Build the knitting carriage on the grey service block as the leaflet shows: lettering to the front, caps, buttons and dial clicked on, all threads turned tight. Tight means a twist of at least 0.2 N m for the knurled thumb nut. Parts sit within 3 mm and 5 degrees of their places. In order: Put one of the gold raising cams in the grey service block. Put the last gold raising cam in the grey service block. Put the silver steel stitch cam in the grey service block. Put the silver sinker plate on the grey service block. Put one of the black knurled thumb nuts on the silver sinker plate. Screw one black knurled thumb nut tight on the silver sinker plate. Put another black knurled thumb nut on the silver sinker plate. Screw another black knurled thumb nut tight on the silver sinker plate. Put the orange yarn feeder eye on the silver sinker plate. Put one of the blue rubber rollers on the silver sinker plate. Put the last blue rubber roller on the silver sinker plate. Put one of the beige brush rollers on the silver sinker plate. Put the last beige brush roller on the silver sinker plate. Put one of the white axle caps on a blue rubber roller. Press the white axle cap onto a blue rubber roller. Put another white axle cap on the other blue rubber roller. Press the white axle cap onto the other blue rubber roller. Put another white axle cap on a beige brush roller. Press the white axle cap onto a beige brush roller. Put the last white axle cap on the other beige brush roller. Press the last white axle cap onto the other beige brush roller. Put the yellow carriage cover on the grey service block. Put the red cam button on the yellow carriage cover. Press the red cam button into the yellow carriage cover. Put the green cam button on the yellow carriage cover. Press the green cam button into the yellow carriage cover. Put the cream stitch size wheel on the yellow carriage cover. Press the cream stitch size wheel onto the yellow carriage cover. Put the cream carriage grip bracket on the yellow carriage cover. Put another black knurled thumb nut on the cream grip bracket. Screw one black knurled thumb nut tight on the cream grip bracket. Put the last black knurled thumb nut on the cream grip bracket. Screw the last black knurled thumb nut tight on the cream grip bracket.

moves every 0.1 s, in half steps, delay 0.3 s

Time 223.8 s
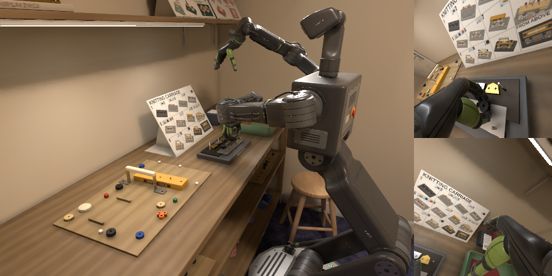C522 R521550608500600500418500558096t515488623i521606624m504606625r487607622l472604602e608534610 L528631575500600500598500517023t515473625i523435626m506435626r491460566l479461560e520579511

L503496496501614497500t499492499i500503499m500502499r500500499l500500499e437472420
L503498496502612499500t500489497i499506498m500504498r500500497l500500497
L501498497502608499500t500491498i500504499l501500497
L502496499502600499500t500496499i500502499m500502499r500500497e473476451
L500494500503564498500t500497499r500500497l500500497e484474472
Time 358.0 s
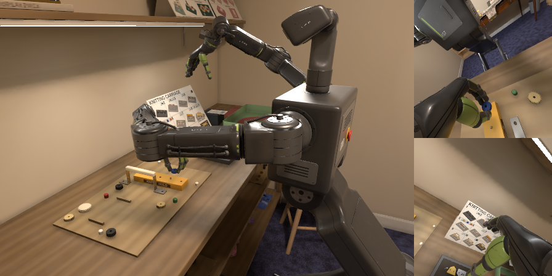C522 R492550555500600499417500556096t515488623i521606624m504606625r487607622l472604602e575535557 L471619477501600500402501522017t515471625i524439625m507440626r490457556l478459551e465569411

B506484475
B509472458
B511463445
B512457436
B513456434
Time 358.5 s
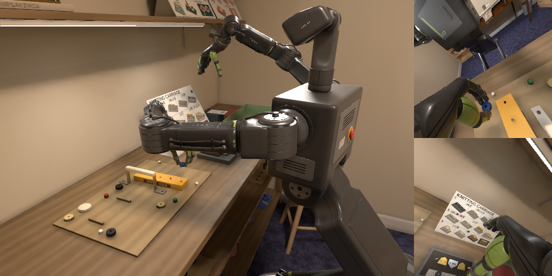C522 R503549566501600501422500563096t515488623i521606624m504606625r487607622l472604602e589535564 L476620491502600501405502530017t515471625i524439625m507440626r490457556l478459551e467569428

B512458438
B510464446
B508473459
B505483474
hold
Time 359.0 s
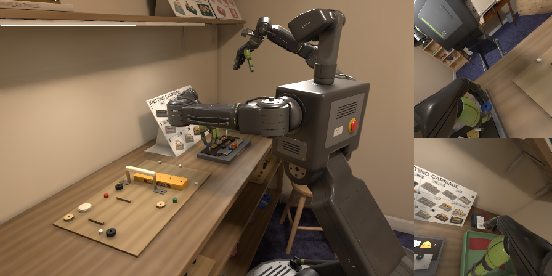C522 R547550606500600499439500579096t515488623i521606624m504606625r487607622l472604602e627535581 L502619539501600499414502551017t515471625i524439625m507440626r490457556l478459551e477569477

hold
hold
hold
hold
hold
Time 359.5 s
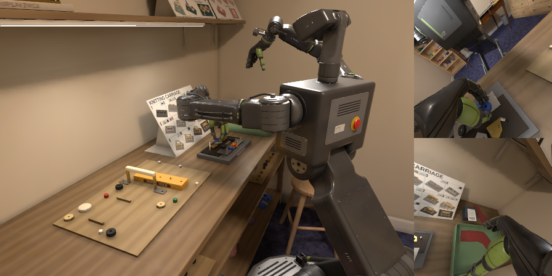C522 R559549612500600500444500583096t515488623i521606624m504606625r487607622l472604602e641535584 L510619548502600500418502557017t515471625i524439625m507440626r490457556l478459551e483569493

hold
hold
hold
L538502527500480500500
L577506560501460502500
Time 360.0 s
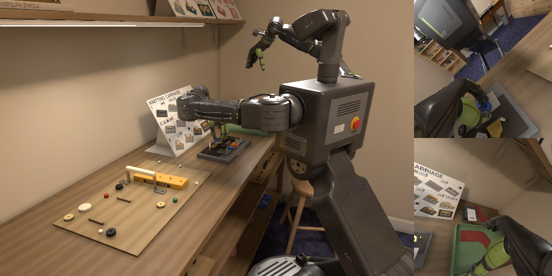C522 R559550613500600500444500583096t515488623i521606624m504606625r487607622l472604602e641535584 L511619549502600499418502557017t515471625i524439625m507440626r490457556l478459551e483569493

L591506573501454502500e532506542
L589508569501454502500e533504543
L571518554501462502500e528512530
L550528536502474499500e523516524
L526520518502486499500e513512511
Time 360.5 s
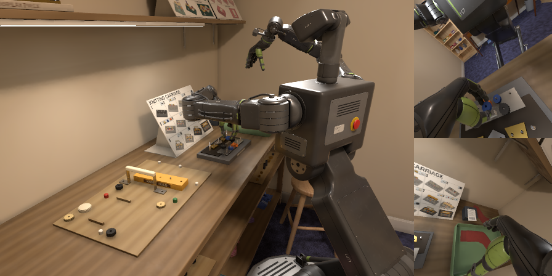C522 R559550613500600500444500583096t515488623i521606624m504606625r487607622l472604602e641535584 L525621561501600500405501532017t515471625i524439625m507440626r490457556l478459551e488570499

hold
hold
hold
R501498497 L503502501502498499500
L504506503
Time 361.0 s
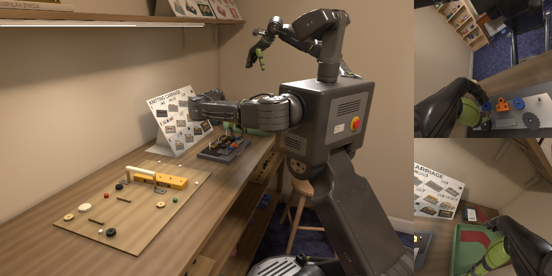C522 R559550613500600500444500583096t515488623i521606624m504606625r487607622l472604602e641535584 L535625568500600500401500516017t515471625i524439625m507440626r490457556l478459551e492573504

L503510501
L500510500
L499506498
Lt502489498m499506498
hold
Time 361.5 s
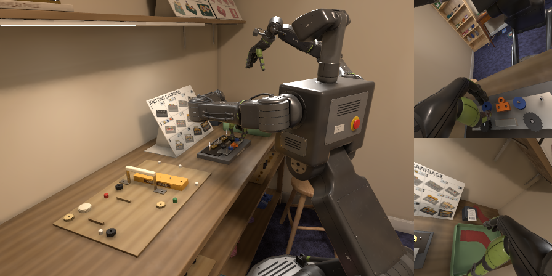C522 R559550613500600500444500583096t515488623i521606624m504606625r487607622l472604602e642535584 L535627569501600500401501515017t515471625i524439625m507440626r490457556l478459551e493574504

hold
L501506497
L501514497
L501516497
L499512498
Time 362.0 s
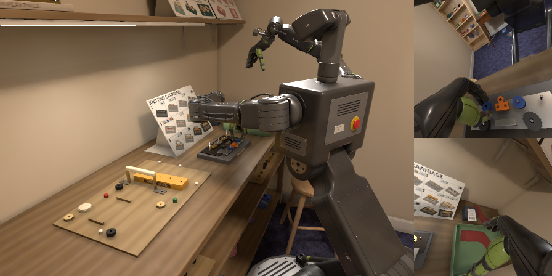C522 R559550613500600500444500583096t515488623i521606624m504606625r487607622l472604602e642535584 L535628569501600500401501515017t517471625i524439626m506440626r490457556l478459551e493574504

Lt499489497m500504498
hold
hold
L501502497
Lt499493498i499504499m500504499
L501500497t500497500i500501500m500501500
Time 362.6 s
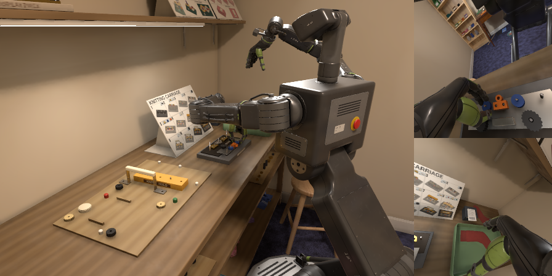C522 R559550613500600500444500583096t515488623i521606624m504606625r487607622l472604602e641535584 L535631569501600500401501515016t517471625i524438626m506440626r490457556l478459551e493576504

Lt500501500i500499500m500499500
Lt500503500i500497500m500497500
L500500496t500505500i500495500m500495500
Lt499506499i500493499m500491499r500502503l500501502
L500496496t498506499i500495499m500493499r500501503l500502505
L499476498i500498500m500496500r500502507l500501504
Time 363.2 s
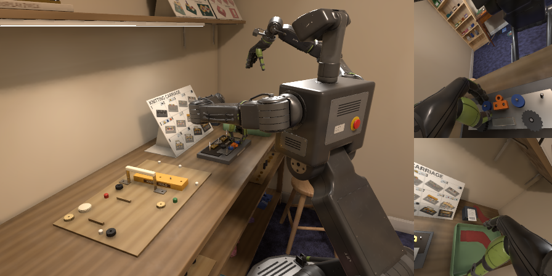C522 R559550613500600500444500583096t515488623i521606624m504606625r487607622l472604602e641535584 L535631569501600500401501515020t517473625i524436626m506438626r490457556l478459551e493576505

L499452498t498500499r500500504
L499442498t499498500m500501500r500500504l501500502
L501446497t500497500r500500502e498468505
L501464497r500500502
Ll500500502
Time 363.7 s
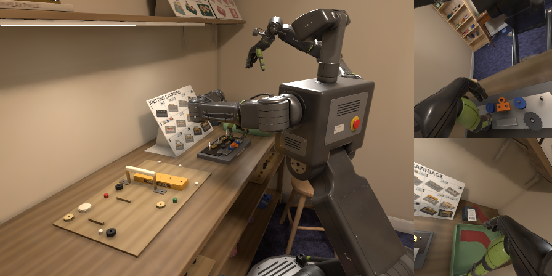C522 R559550613500600500444500583096t515488623i521606624m504606625r487607622l472604602e641535584 L535625569501600501401501515032t515478624i524431626m506430626r490459563l478460556e493574504

Lr500501501
Lr500501501l500500502
Lr500501501 B500500501
B500501509
B499504524
B498507541
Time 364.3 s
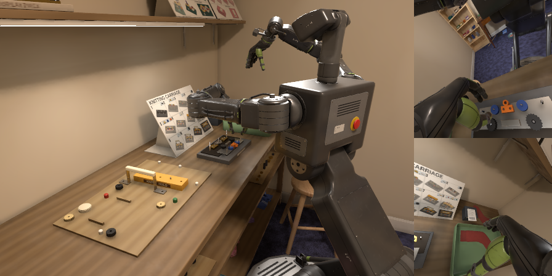C522 R559550613500600500444500583096t515488623i521606624m504606625r487607622l472604602e641535584 L535619569501600500401501515029t515476624i524431626m506431625r490460565l478460559e492570504

B497509554
L497498495 B497510563
B497511567
B497511565
B498509558
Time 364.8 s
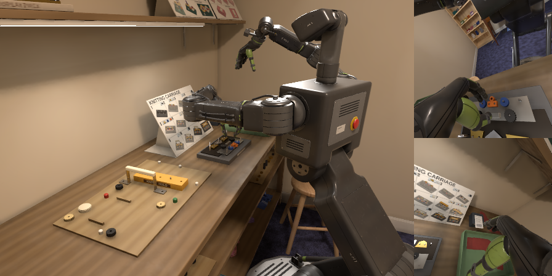C522 R542550606500600500435500576096t515488623i521606624m504606625r487607622l472604602e627535586 L523619559501600500400501504029t515476624i524431626m506431625r490460566l478461559e487570490

B498507547
B499505532
B499503515
hold
hold
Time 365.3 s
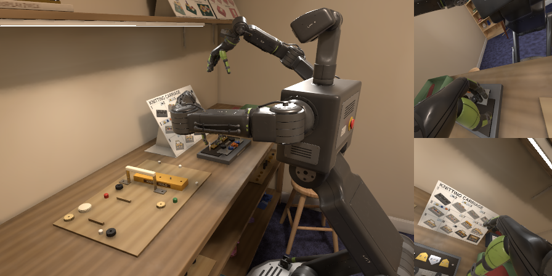C522 R509550584501600500420500560096t515488623i521606624m504606625r487607622l472604602e597535585 L502619535501600501402501482029t515476624i524431626m506431625r490460566l478461559e483570460

hold
hold
hold
L479502450500494500500t500504500i500496500m500496500
L458506404500488500500t500505500i500495500m500495500
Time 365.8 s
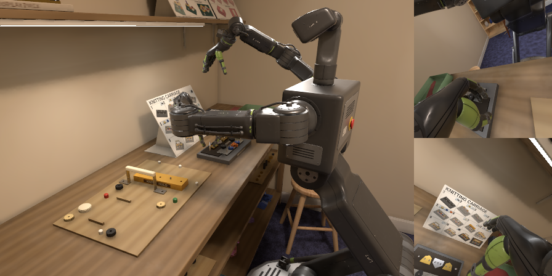C522 R507550582500600500418500558096t515488623i521606624m504606625r487607622l472604602e594535584 L500619532501600501402501479029t515476624i524431626m506431625r490460566l478461559e483570456

L447508385500484500500e471504379
L448506387499484498500e482498389
L450506390499486498500e492500395
L450508390499486498500e501504394
L451506392499484498500e507498398
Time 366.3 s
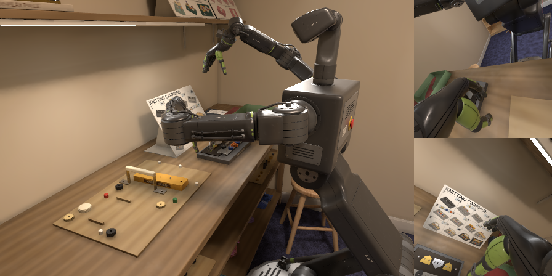C522 R506550582500600500418500558096t515488623i521606624m504606625r487607622l472604602e594535584 L492621516500600501404500472038t515480624i524427626m506427625r490460566l478460559e478571439

L451506392500484500500
L451506392498486501500
L450508390497486499500
L450508390497486499500e528494423
L452508394500486500500e528490432
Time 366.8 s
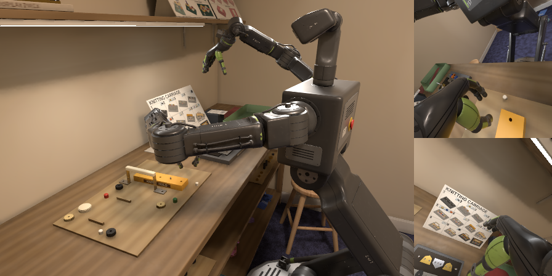C522 R506550581500600500418500558096t515488623i521606624m504606625r487607622l472604602e593536584 L478623486501600501409501458039t515480624i524426626m506426625r490460566l478460559e478570409

L451508392498486501500
L454510397497486499500
L470526430497490499500
L485542465
L496532489498498501500
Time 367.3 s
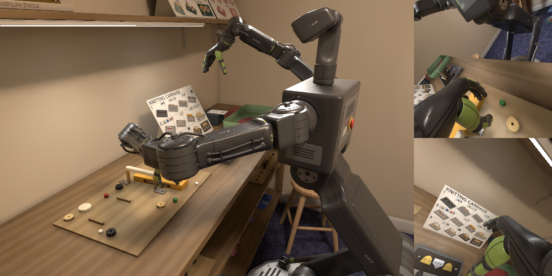C522 R506550581500600500418500558096t515488623i521606624m504606625r487607622l472604602e594535584 L464626457501600501416501446039t515480624i524426626m506426625r490460566l478460559e485569388

hold
hold
hold
hold
hold
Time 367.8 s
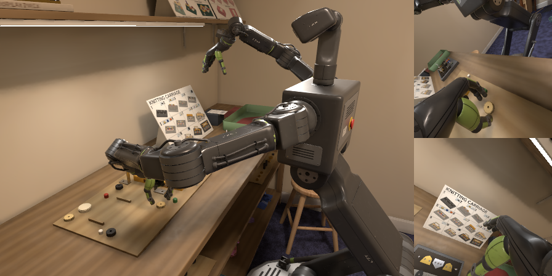C522 R506550581500600500418500558096t515488623i521606624m504606625r487607622l472604602e593535584 L459633447502600500419501442039t515480624i524426626m506426625r490460566l478460559e488571385

L504498503
L505496504
hold
hold
L503498501
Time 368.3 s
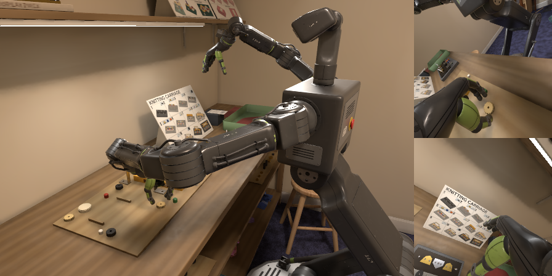C522 R506550581500600500418500558096t515488623i521606624m504606625r487607622l472604602e593535584 L459633447501600500419501442039t515480624i524426626m506426625r490460566l478460559e488571385

hold
L503504501
L503512501501500502500
L502518503
L501520502501500502500
L503516501
L503512501
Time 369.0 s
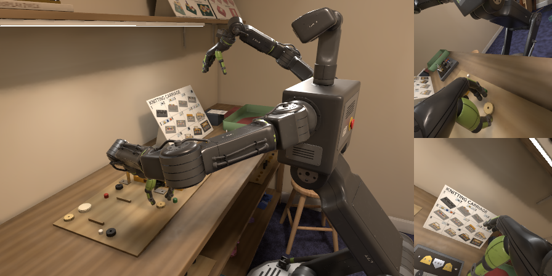C522 R506550581500600500418500558096t515488623i521606624m504606625r487607622l472604602e593535584 L459634447501600500419501442039t515480624i524426626m506426625r490460566l478460559e488571385

L503506501
hold
hold
hold
Lt500499501
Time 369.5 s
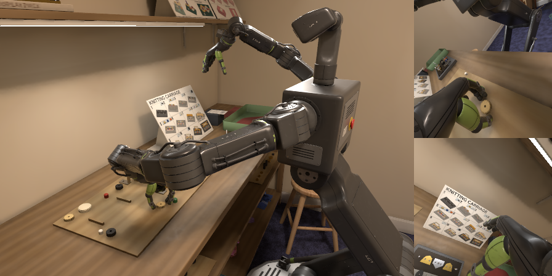C522 R506550581500600500418500558096t515488623i521606624m504606625r487607622l472604602e593535584 L459638447501600501419501442039t515481624i524426625m506426625r490460566l478460559e487573385

L503500501i499500500
hold
L502500499
hold
Li501500500
Lt500493500i501505500m500505500
hold
Li500505500m500505500
Lt500492499i500506500m500505500
